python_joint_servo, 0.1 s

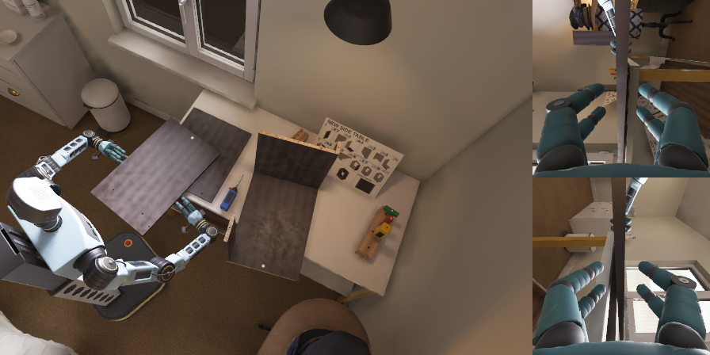R joints 30 19 -31 44 124 -86 -114, 485 -78 764, -4 100 0, 0 0 100, 45, tips 18 -31 131, 19 30 131, -19 30 131, -19 -31 131. L joints 3 39 1 53 131 -96 -116, 411 330 763, 32 -95 0, 0 0 -100, 45, tips 19 31 131, 19 -30 131, -19 -30 131, -19 31 131. Torso joints 637. Base. Camera 303 -702 2448, 33 24 -91, 73 -68 8
right.servo_j([0.521, 0.334, -0.538, 0.760, 2.173, -1.507, -1.986])
right.gripper.move(0.045)
right.move_thumb(0.018, -0.031, 0.131)
right.move_index(0.019, 0.030, 0.131)
right.move_middle(-0.019, 0.030, 0.131)
right.move_ring(-0.019, -0.031, 0.131)
left.servo_j([0.047, 0.676, 0.010, 0.918, 2.281, -1.680, -2.020])
left.gripper.move(0.045)
left.move_thumb(0.019, 0.031, 0.131)
left.move_index(0.019, -0.030, 0.131)
left.move_middle(-0.019, -0.030, 0.131)
left.move_ring(-0.019, 0.031, 0.131)
torso.move(0.637)
base.move(0.000, 0.000, 0.000)

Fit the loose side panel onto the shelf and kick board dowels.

right.servo_j([0.516, 0.332, -0.539, 0.768, 2.172, -1.500, -1.983])
right.gripper.move(0.044)
right.move_thumb(0.018, -0.031, 0.130)
right.move_index(0.019, 0.029, 0.131)
left.move_middle(-0.019, -0.030, 0.130)
